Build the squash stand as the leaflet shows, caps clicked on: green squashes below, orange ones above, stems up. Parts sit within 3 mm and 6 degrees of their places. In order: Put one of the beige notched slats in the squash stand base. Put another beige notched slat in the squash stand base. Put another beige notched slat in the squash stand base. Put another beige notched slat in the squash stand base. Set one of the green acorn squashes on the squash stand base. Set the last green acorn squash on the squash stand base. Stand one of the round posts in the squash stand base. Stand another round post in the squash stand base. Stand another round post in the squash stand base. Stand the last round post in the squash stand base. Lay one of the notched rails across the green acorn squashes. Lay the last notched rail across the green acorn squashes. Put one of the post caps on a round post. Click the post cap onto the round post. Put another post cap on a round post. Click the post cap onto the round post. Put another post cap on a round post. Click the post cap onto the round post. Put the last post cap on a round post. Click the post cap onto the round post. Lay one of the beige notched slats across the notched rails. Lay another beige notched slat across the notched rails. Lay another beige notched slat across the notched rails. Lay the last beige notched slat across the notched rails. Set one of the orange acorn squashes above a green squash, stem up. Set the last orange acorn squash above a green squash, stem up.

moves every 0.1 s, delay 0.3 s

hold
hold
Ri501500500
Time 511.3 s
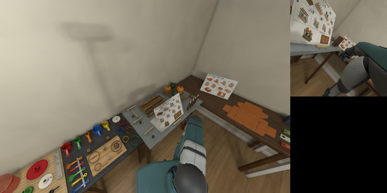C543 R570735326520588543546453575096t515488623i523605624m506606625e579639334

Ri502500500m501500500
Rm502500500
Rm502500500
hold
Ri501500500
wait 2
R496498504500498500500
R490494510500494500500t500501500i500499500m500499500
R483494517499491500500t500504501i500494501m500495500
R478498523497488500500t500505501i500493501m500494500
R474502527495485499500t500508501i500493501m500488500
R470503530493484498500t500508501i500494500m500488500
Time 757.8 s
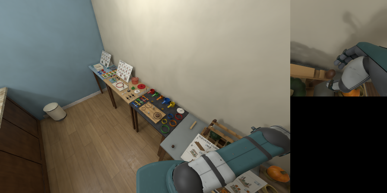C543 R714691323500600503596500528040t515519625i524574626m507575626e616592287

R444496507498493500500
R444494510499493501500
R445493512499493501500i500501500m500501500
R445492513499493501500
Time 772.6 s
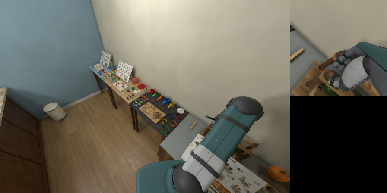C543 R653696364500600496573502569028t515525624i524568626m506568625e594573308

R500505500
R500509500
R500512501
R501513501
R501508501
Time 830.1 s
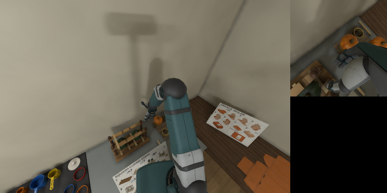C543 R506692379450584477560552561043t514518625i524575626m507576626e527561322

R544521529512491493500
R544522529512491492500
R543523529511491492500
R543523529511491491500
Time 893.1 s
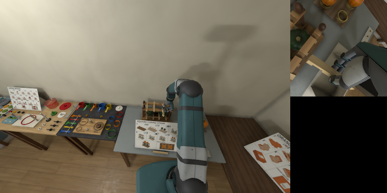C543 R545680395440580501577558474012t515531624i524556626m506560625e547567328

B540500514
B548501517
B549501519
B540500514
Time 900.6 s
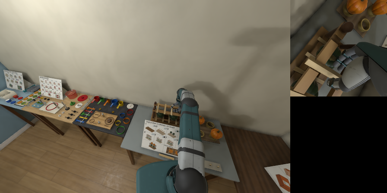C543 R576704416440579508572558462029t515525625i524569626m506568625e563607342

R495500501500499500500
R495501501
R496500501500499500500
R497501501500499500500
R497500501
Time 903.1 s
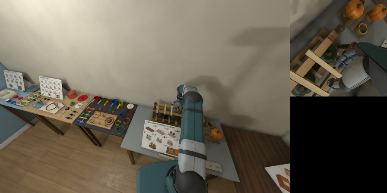C543 R573691413440579508575560472035t515522625i523572626m506572625e561589338

R489486471508488498500
R492490478506490498500
R495494485504492498500
R497497493
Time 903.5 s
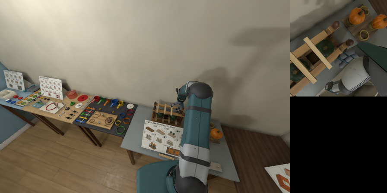C543 R569682400441580507580560495051t515514625i523580626m506580625e558568327

R499499498
R500500500500500500500
hold
hold
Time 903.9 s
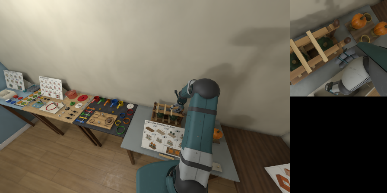C543 R566679393442581506581557509052t515513625i523580626m506580625e556561321

B499500500
B492500500
B481500500
B476500497
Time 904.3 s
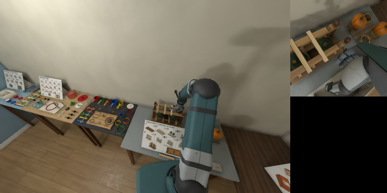C543 R566679393442581506581557509052t515513625i523580626m506580625e556561321

B482500494
hold
hold
hold
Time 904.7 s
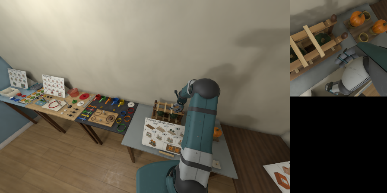C543 R566679394442581506581557509052t515513625i523580626m506580625e556561323

hold
hold
hold
hold
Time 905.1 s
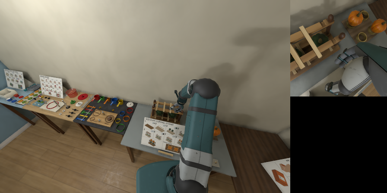C544 R566680393442581506581557509052t515513625i523580626m506580625e556561319

hold
hold
hold
R499494495500499500500
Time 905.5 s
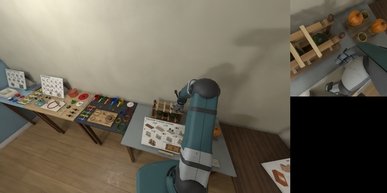C544 R566679393442581506581557509052t515513625i523580626m506580625e556561320

R498489488500497500500
R495491472500493499500
R493497458501490499500
R490504452501488498500
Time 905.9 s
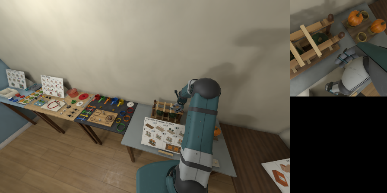C543 R566678392442581506581557509052t515513625i523580626m506580625e556560320

R489508450501487498500
R487511450501486498500
R486513450501486498500
R486518452501485498500
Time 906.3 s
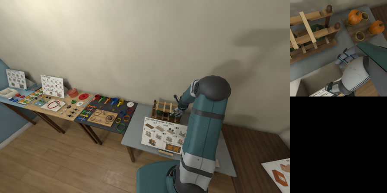C543 R562677374444583499580555523052t515513625i523580626m506580625e554552311

R486525456501485497500
R487532462501485497500
R488539467500485498500
R489544472500486498500
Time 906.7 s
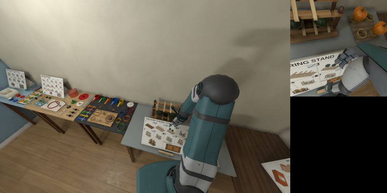C543 R557684353449585489576551541052t515513625i523580626m506580625e552547305

R490546475501486497500
R491548477503486497500
R491548479505486496500
R494547481508486495500
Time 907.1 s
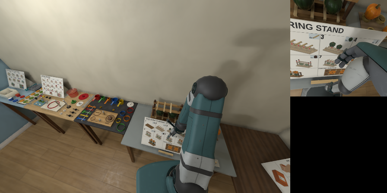C543 R552701339455587479567548557052t515513625i523580626m506580625e554554313

R497545482510487494500
R501540484512489493500
R503535486514491492500
R503529487515492492500
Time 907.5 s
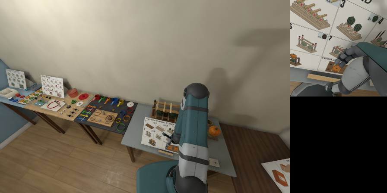C543 R549722331466591478556538573052t515513625i523580626m506580625e557573330

R502525488515493491500
R500522490515493491500
R498519491515493491500
R497516492516493491500
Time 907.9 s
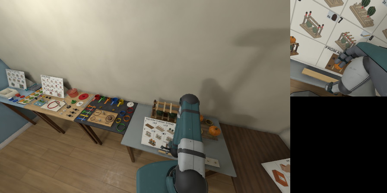C543 R550736325479597493548517586052t515513625i523580626m506580625e561598341

R495514494516493492500
R494513495515493492500
R493513496514493493500
R494513497511494494500
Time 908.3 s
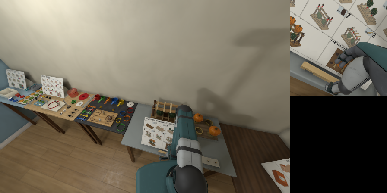C543 R550743322491599512539492592052t515513625i523580626m506580625e561624344

R496512498508496496500
R498508499505498498500
hold
hold
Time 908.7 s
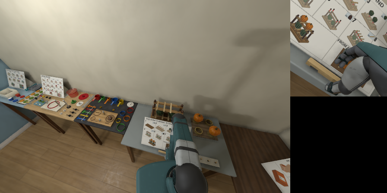C543 R548749321499596529528472592052t515513625i523580626m506580625e557643342

hold
R500503501t500505500i500499500m500499500
R500506502t501509499i500497499m500497499
R501510502t500503500i500499500m500499500
R501511502t500505500i500497500m500497500
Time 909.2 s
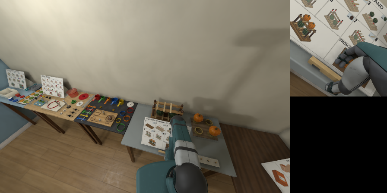C543 R547750321500595532527469591052t515513625i523580626m506580625e556648340

R500510501t499500500i500499500m500500501
R500509500t500505499i500497499m500498499
R500507500t500497500i500499500m500499500
R500504500
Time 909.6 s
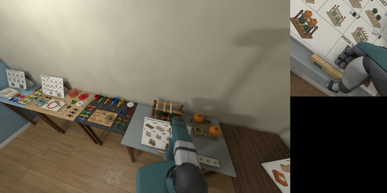C543 R547754322500595532527469591045t515519624i523578626m506578625e556650340

R500502500
hold
hold
Rt500501500
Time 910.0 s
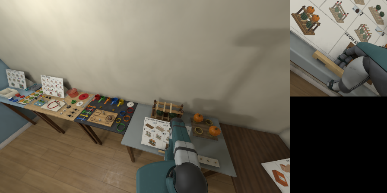C543 R547757322500595532527469591041t515520624i523576625m506577625e556652339

Rt500505500i500498500m500498500
Rt500502500i500497500m500497500
Rt500504500m500498500
Rt500502500i500496500m500496500
R501500500498500501500t500503500i500499500m500499500
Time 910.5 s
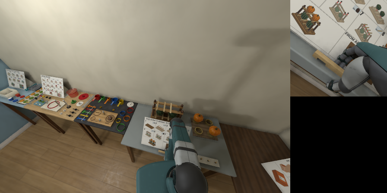C543 R547757322500595532527469591043t515519624i523576625m506576625e555652339

R501499501495500501500t500503500i500496500m500496500
R500497501492500502500i500498500m500499500
R500496502490500502500t500507498i500496499m500497499
R500497502489500502500t500501500i500499500m500499500
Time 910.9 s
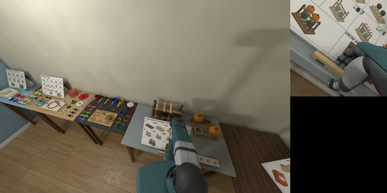C543 R547757322500595531528470591035t515522624i523572625m506572625e556651339

R501497501489500502500t500504499i500498499m500498499
R501497501490501502500t500501501i500496501m500496501
R500498501493501502500t500502500
R500499501496500501500t500501501m500496501
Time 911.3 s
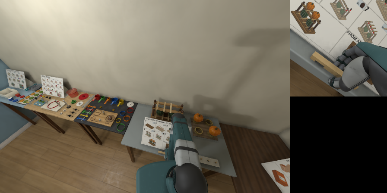C543 R547756322497599516528485595028t515527624i523569625m506570625e556642342

Rt500504499i500498499m500498499
Rt500499500m500499499
Rt500504500i500494500m500495500
Ri500496500m500496500
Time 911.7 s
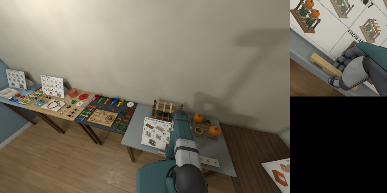C543 R548755322495600508529494596022t515528624i523565626m506566626e557635344

Ri500496500m500496500
Rt500504500i500495500m500495500
Rt499500500i501500500m501500500
Rt500504499i500499499m500499499
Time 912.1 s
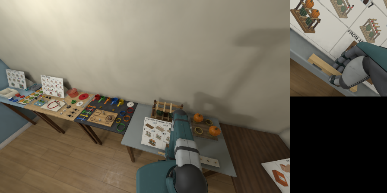C543 R548755322495600508529494596015t515532624i523561625m506562625e557635344

Rt501509497i499497498m500498498
Rt501511496i499495498m499496498
Rt501510497
Rm499495498
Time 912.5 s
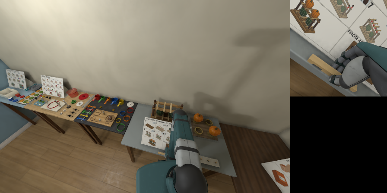C543 R548755322495600508529494596014t515532625i524560625m507561625e557635344

hold
hold
R500494500
R500487500
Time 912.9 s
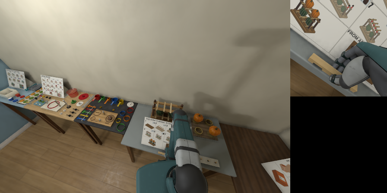C543 R548755322495600508529494596012t516533624i524560625m506560625e557635344

R502479501498502501500
R504474502494504503500
R506471505490506505500
R508471507488508506500
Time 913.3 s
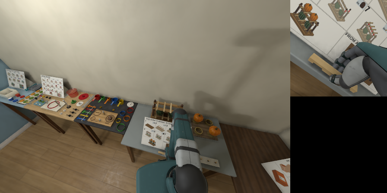C543 R548752322494600507529495596012t516533624i524560625m506560625e557633344

R510469510486510507500
R511465513486511507500
R513460516487512507500
R515456519488513507500
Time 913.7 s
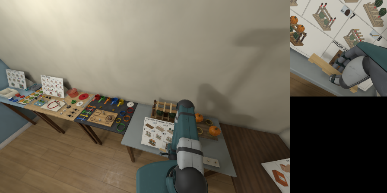C543 R550739324487599494538511592012t516533624i524560625m506560625e560612344

R516452520490513507500
R516450521492514506500
R517450523494515506500
R518451524495516505500
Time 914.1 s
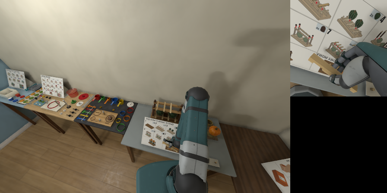C543 R555722331474594480552531580012t516533624i524560625m506560625e562581334

R518452525496516505500
R518454528497517505500
R519460532498517504500
R519466537498518504500
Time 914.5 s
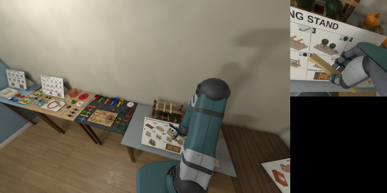C543 R562701340462590480565542564012t516533624i524560625m506560625e560558316

R520476543497518505500
R521485547497517504500
R521494551498516504500
R520499552499515503500
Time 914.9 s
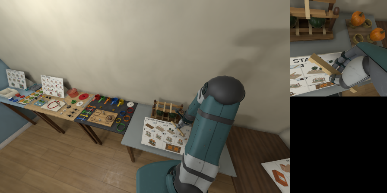C543 R569685355452587489576548544012t516533624i524560625m506560625e558549305

R519503552499515503500
R518506551499515503500
R518508551499514502500
R518509551499514502500
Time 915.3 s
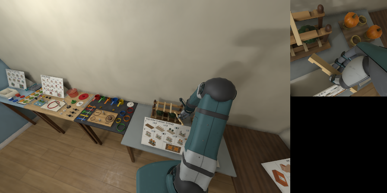C543 R577682376445584498581554523012t516533624i524560625m506560625e561555312

R518512551499515502500
R518516549498517502500
R519522543498518502500
R518525536499517502500
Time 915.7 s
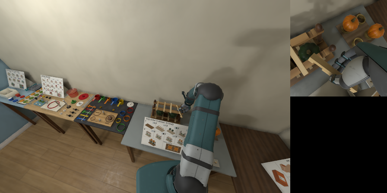C543 R585686398443582508582557504012t516533624i524560625m506560625e565569324

R514525526499514501500
R509521515500510501500
R504513506500505500500
R502504502
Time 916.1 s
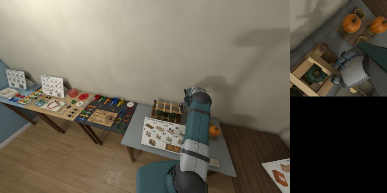C543 R593695416443580518578560482012t516533624i524560625m506560625e570590335

hold
hold
R499504500501500499500
R499508501502499499500
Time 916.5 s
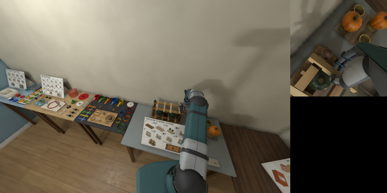C543 R595700419444580522577560477012t516533624i524560625m506560625e571599338

R500508501
R500505500t500509498i499494499m500496499
R501503501
hold
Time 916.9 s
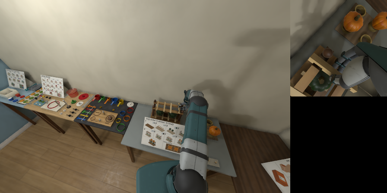C543 R595702419444580523577560478012t516533624i524560625m506560625e571599338

R500500499
R499500497
R499501499
hold
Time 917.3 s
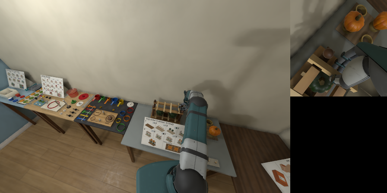C543 R595703419444580523577560479012t515533624i524559626m506560625e571601338

R500501501
hold
hold
hold
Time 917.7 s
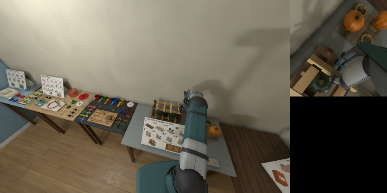C543 R595703419444580523577560479012t515533624i524559626m506560625e571600338

R500501500
R500502500t501507498i499496499m500497499
Rt500503499i500499499m500499499
Rt500499500i500501500m500501500
Rt500497500i500503500m500504500
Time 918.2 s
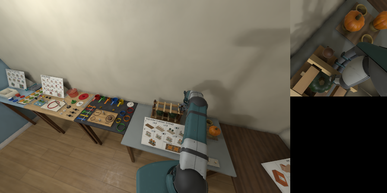C543 R595704419444580523577560479012t515533624i524559626m506560625e571601338

Rt500495500i500505500m500505500
Rt500493500i500508500m500507500
Rt500496500
hold
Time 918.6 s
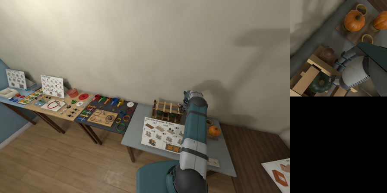C543 R595704419444580523577560479017t515530625i524561626m506562625e571601338

Ri500501500
R500499500
R499498500
R497498501
R496500501499499500500
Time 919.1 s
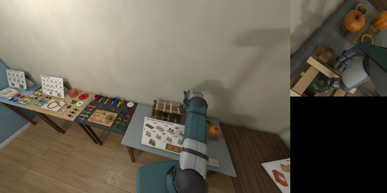C543 R595704419444580523577560479028t515525624i524568626m506568625e571601338

R496501501
R496501501500499500500
R496500501
R496500501m500499500
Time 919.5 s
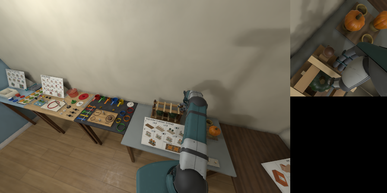C543 R594703419444580522577560479028t515525624i524568626m506568625e571601339

R497500501
hold
R503500499
R505499498
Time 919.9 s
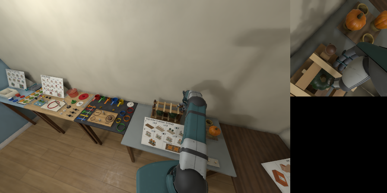C543 R592704420444580522577560479028t515525624i524568626m506568625e570601339

R504499499500501500500
hold
hold
R500500500
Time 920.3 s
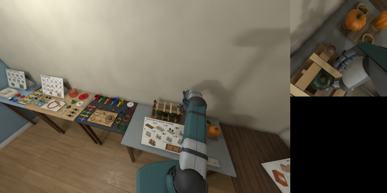C543 R593704419444580522577560479028t515525624i524568626m506568625e570601339

R500499500
R501495500
R501489500
R501481499
R501477499500499500500
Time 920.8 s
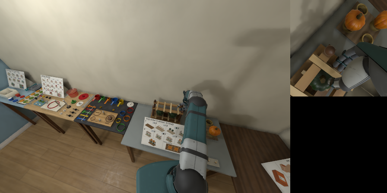C543 R593703419444580522577560479028t515525624i524568626m506568625e570601339

R503482499502496499500
R507489500504491498500
R513496499505487496500
R519500498506485495500
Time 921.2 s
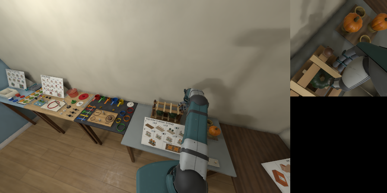C543 R594698419444580522577560479028t515525624i524568626m506568625e570596337

R524504496507484494500
R527506496507484493500
R529508496507484492500
R531510496506484491500
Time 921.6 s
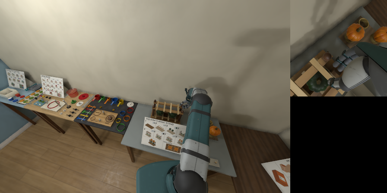C543 R599694418445581518582557497028t515525624i524568626m506568625e572592335

R533512496505485490500
R533513495505485490500
R533513495505486489500
R534514495504486489500
